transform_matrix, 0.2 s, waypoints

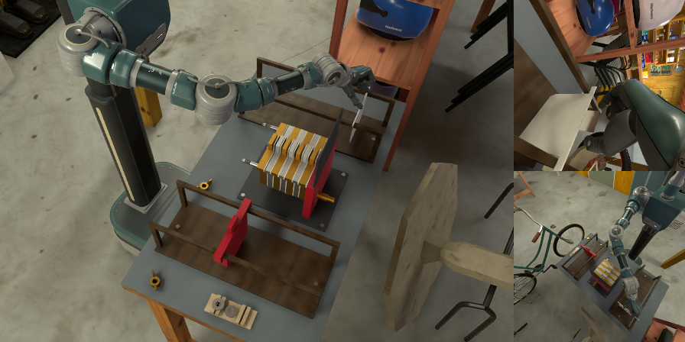R 647 302 978, 57 9 -82, -12 99 3, 35, tips 15 13 124, 14 81 125, 6 44 74, -10 40 66, -21 39 60. Base. Camera 878 -735 2048, -28 49 -82, 86 50 0
matrix: -0.814 -0.118 0.568 0.647 -0.082 0.993 0.089 0.302 -0.575 0.026 -0.818 0.978; gripper: 0.035; thumb: 0.015 0.013 0.124; index: 0.014 0.081 0.125; middle: 0.006 0.044 0.074; ring: -0.010 0.040 0.066; little: -0.021 0.039 0.060
base: 0.000 0.000 0.000

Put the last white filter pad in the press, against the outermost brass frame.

matrix: -0.812 -0.118 0.571 0.648 -0.081 0.993 0.089 0.302 -0.578 0.026 -0.816 0.969; thumb: 0.015 0.012 0.124; index: 0.015 0.081 0.125; ring: -0.010 0.040 0.065; little: -0.021 0.039 0.059
